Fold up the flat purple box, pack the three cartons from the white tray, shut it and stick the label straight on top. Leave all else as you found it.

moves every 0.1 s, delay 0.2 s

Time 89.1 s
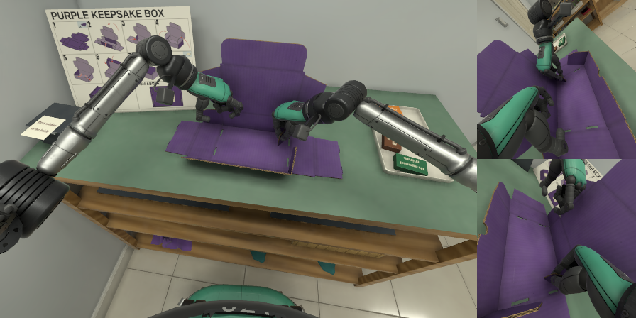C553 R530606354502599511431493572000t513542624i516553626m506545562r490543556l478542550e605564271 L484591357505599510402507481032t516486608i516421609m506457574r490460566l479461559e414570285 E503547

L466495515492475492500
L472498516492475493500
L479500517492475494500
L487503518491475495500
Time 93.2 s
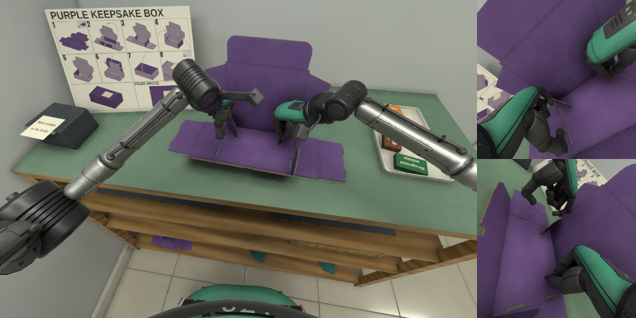C553 R530606354503599512431493572000t513542624i516553626m506545562r490543556l478542550e604564270 L489595352500600501479501402033t515485608i515420609m506456575r490460566l479461559e421578282 E503547

L455509472
L464517480e462492467
L475526491
L488532505
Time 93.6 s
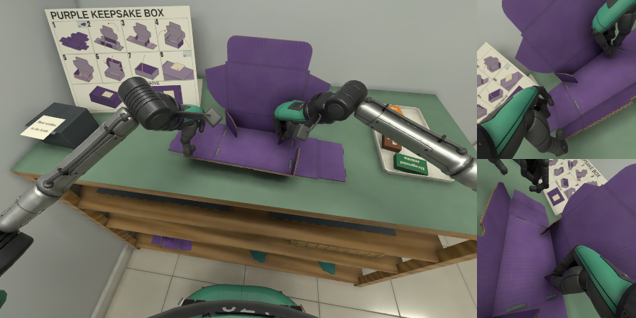C553 R530605354503599512431493572000t513542624i516553626m506545562r490543556l478542550e605564270 L470597340500600501479501402032t515485608i516420609m506456575r490460566l479461559e403578269 E503547

L500532517
L508517526
L513500530
L518490529
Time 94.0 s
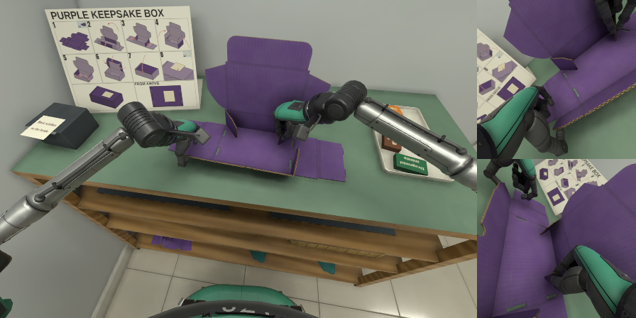C553 R530606354503599512431493572000t513542624i516553626m506545562r490543556l478542550e605564270 L467609342500600500479500402032t515486608i516420609m506456575r490460566l479461559e398578262 E503547

L524488525
L529489516t501500500
L533492507
L534495496
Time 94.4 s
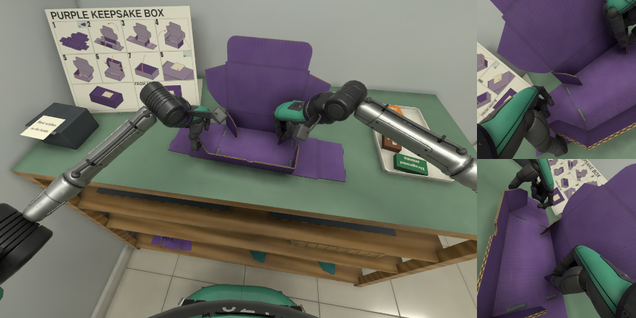C553 R530606354503599512431493572000t513542624i516553626m506545562r490543556l478542550e605564270 L475605353500600500479500402033t515486608i516420609m506456575r490460566l479461559e408580272 E503547

L532499488
L526503482t502500500
L520507480
L513511481
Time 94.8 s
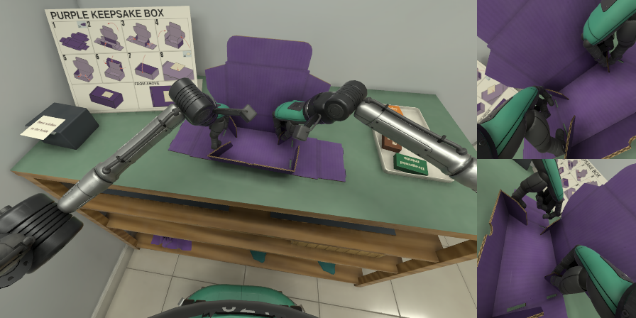C553 R530606354503599512431493572000t513542624i516553626m506545562r490543556l478542550e605564270 L489603350500600500479500402032t515486608i516420609m506456575r490460566l479461559e418581277 E503547

L507513484
L502509491
L500504497
R499515498
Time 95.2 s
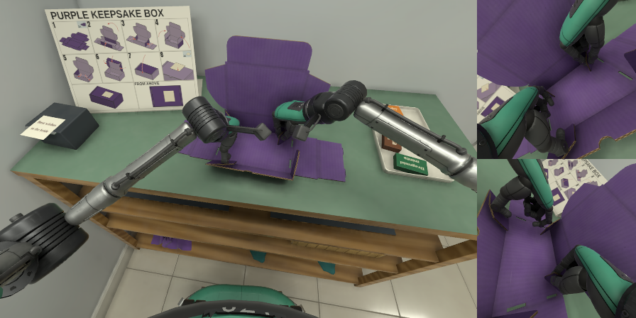C553 R530606354503599512431493572000t513542624i516553626m506545562r490543556l478542550e605564270 L494607342500600500479500402032t516485608i516420609m506456575r490460566l479461559e420584275 E503547

hold
L500499503500501500500
L501487508501503500500
L500472513502505499500
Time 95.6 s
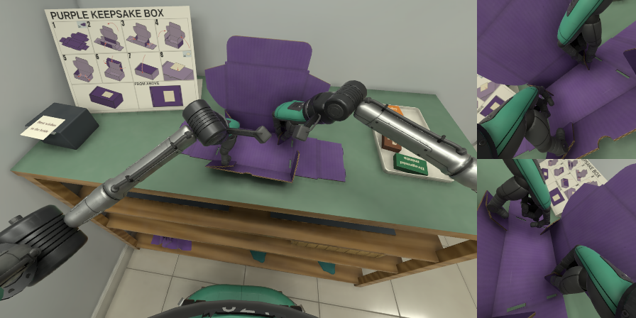C553 R530606354503599512431493572000t513542624i516553626m506545562r490543556l478542550e605564270 L494608342500600500479500402032t516485608i516420609m506456575r490460566l479461559e420585274 E503547

L497464517503509498500e495485514
L492464519504513498500t499500500e488483512
L482475518504519498500
L473488516503524497500
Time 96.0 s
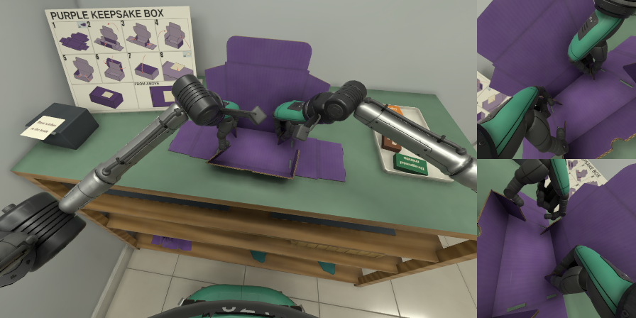C553 R530606354503599512431493572000t513542624i516553626m506545562r490543556l478542550e604564270 L493595347502600504469504405032t516485608i516420609m506456575r490460566l479461559e419581278 E503547

L468496514503527496500
L467499513503528496500
L467500513503527496500
L468502513503527497500
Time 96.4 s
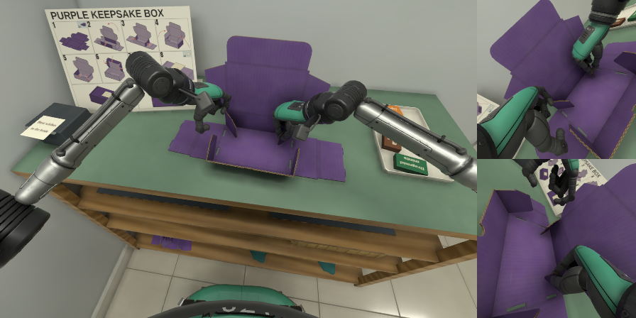C553 R530606354503599512431493572000t513542624i516553626m506545562r490543556l478542550e605564270 L482590353507599508438511423032t516485608i516420609m506456575r490460566l479461559e408575277 E503547

L469506514503527497500
L470510516502527497500
L472517517501528497500
L474523518501528498500
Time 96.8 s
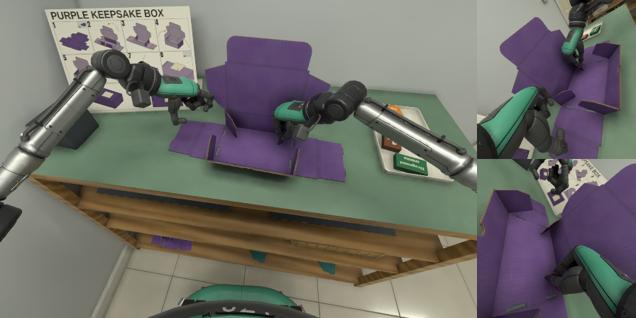C553 R530606354503599512431493572000t513542624i516553626m506545562r490543556l478542550e605564270 L468591358515599508413516453032t515485608i516420609m506456575r490460566l479461559e401571275 E503547

L476528519501528498500
L478531518501526498500
L486535512500517499500
L493538506500508500500
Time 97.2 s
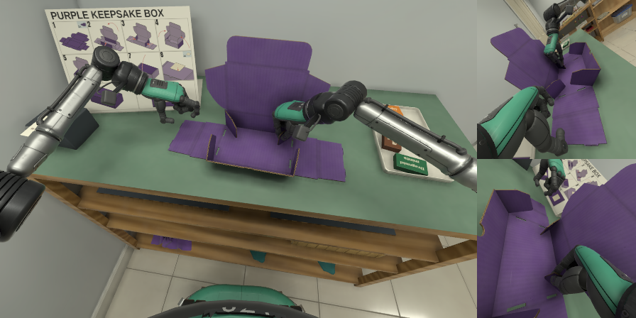C553 R530606354503599512431493572000t513542624i516553626m506545562r490543556l478542550e605564270 L458601365521598502402521492032t515485608i516420609m506456575r490460566l479461559e408568283 E503547

L499531503500503501500
L503520501
L508510500
L511505498
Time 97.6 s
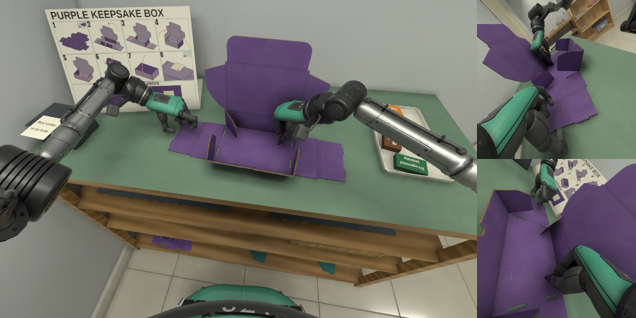C553 R530606354503599512431493572000t513542624i516553626m506545562r490543556l478542550e605564270 L455614367521598499402521504032t515485608i516420609m506456575r490460566l479461559e417566290 E503547

L509505499
hold
Lt502499500
L504505500
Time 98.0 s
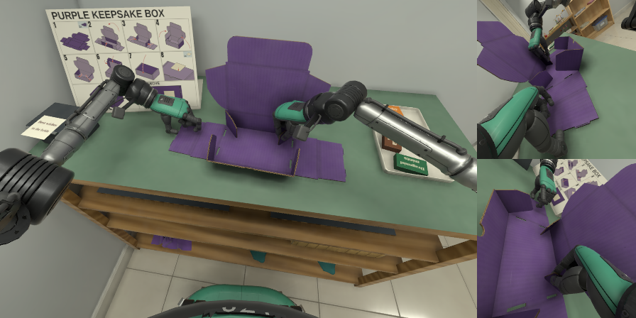C552 R531606354503599512431493572000t513542624i516553626m506545562r490543556l478542550e605564271 L458615366520598500402520504034t514487608i516420609m506456575r490460566l479461559e418567290 E503547

Lt502498500
hold
Lt503497500
hold
L504503500
L504500500t503497500
L505497500t503496500
L505493500
L506489500500500498500
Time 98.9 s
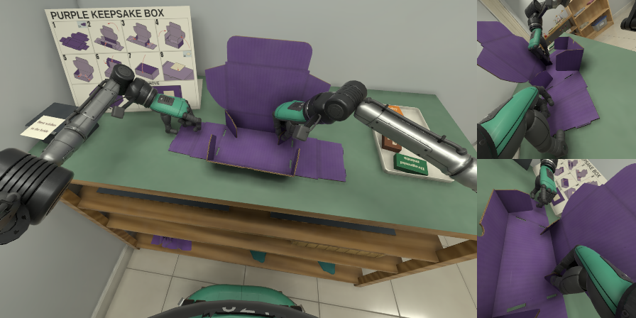C553 R530606354503599512431493572000t513542624i516553626m506545562r490543556l478542550e605564270 L458614366520598499402520504034t515487609i516420609m506456575r490460566l479461559e418567290 E503547

L506488500500500497500t502494498
L507487500499500496500
L508487500499500495500t502493498
L510486500499499495500t502493498
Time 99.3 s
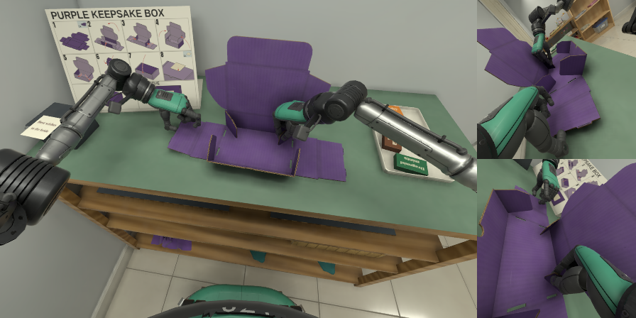C553 R531606354503599512431493572000t513542624i516553626m506545562r490543556l478542550e605564270 L458609366522597500403522505035t516488609i516420609m506456575r490460566l479461559e417567289 E503547

L512486499499499495500t501493498
L515487498499500495500
L513489498499500495500
L496498502499500499500
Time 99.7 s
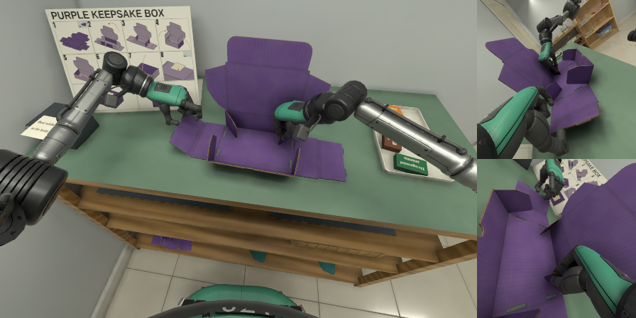C553 R531606354503599512431493572000t513542624i516553626m506545562r490543556l478542550e605564270 L462602365529596499404529504032t517485607i516420609m506456575r490460566l479461559e416567289 E503547

L477509507500500504500t500497500
L475520508500500508500t499503501
L485528505500500508500t498504501
L495530503500500505500t499504501
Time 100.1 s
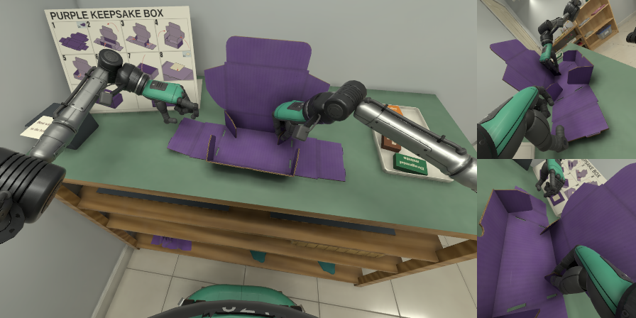C553 R530606354503599512431493572000t513542624i516553626m506545562r490543556l478542550e604564270 L457603366527596499404527504028t517481607i516420609m506456575r490460566l479461559e415566289 E503547

L499527502
L504518501
L507509500
L508505499
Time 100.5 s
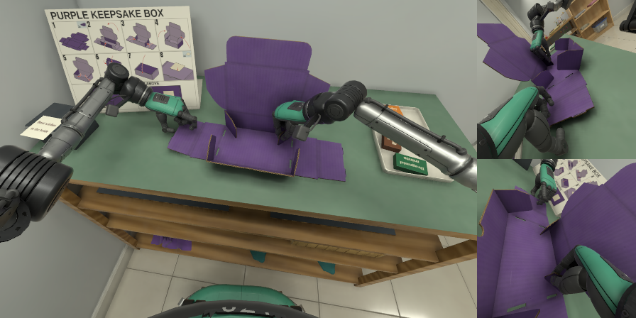C553 R530606354503599512431493572000t513542624i516553626m506545562r490543556l478542550e604564270 L455614367521598499402521504032t516485608i516420609m506456575r490460566l479461559e418566290 E503547

L508504499e498502498
L506504500
hold
Lt500501501
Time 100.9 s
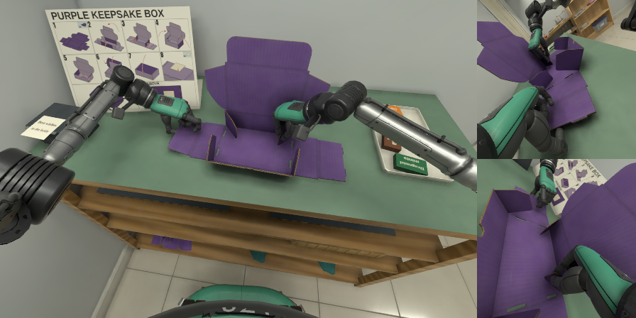C552 R530606354503599512431493572000t513542624i516553626m506545562r490543556l478542550e604564271 L458615366520598499402520504032t515485607i516420609m506456575r490460566l479461559e418567290 E503547

hold
L502503501
L506501500499500496500t500501501
L511497499499500493500t501501501
L511491499499500490500t501501501
L508485500499500490500t500500501
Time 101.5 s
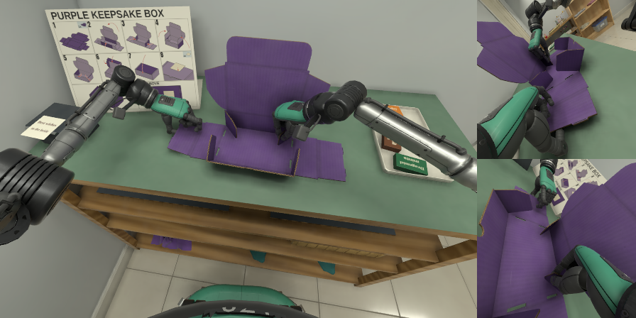C553 R530606354503599512431493572000t513542624i516553626m506545562r490543556l478542550e605564271 L459614366522598499403522504033t515486608i516420609m506456575r490460566l479461559e418567290 E503547

L506479500499500492500t500499500
L508476499500500495500
L512475498500500502500t500499499
L517474498500500509500t500499499
